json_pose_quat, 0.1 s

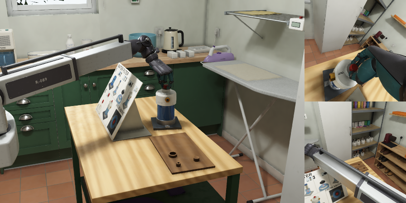R 849 156 209, 11 3 -99, 43 -90 2, 22, tips 15 28 122, 25 65 123, 6 66 123, -8 28 65, -17 31 57. Base. Camera 113 -1201 690, 41 84 -34, 90 -44 0
{"arm": {"position": [0.849, 0.156, 0.209], "rotation": [0.003, -0.974, -0.219, -0.056], "gripper": 0.022, "thumb": [0.015, 0.028, 0.122], "index": [0.025, 0.065, 0.123], "middle": [0.006, 0.066, 0.123], "ring": [-0.008, 0.028, 0.065], "little": [-0.017, 0.031, 0.057]}, "base": [0.000, 0.000, 0.000]}

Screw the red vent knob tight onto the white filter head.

{"arm": {"position": [0.850, 0.155, 0.211], "rotation": [0.008, -0.897, -0.441, -0.033], "gripper": 0.027, "thumb": [0.015, 0.025, 0.122], "index": [0.025, 0.068, 0.123], "middle": [0.006, 0.069, 0.123], "ring": [-0.009, 0.028, 0.065], "little": [-0.017, 0.032, 0.057]}}
